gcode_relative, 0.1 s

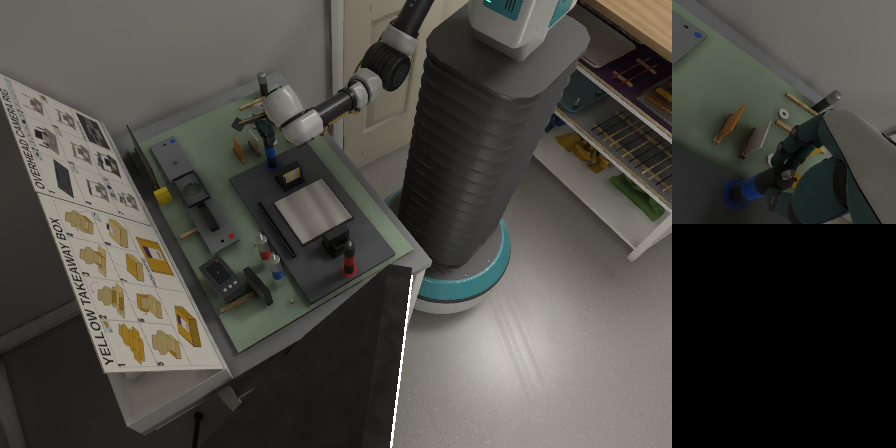R 507 -335 946, 1 0 -100, -32 -95 0, 18, tips 14 30 124, 23 63 125, 6 63 125, -10 43 56, -22 41 51. Base. Camera 1028 409 1948, -38 -36 -85, -68 73 -1

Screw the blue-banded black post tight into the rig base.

G91 G1 X0.0 Y0.0 Z0.0 A0.0 B0.0 C0.0 S3.2
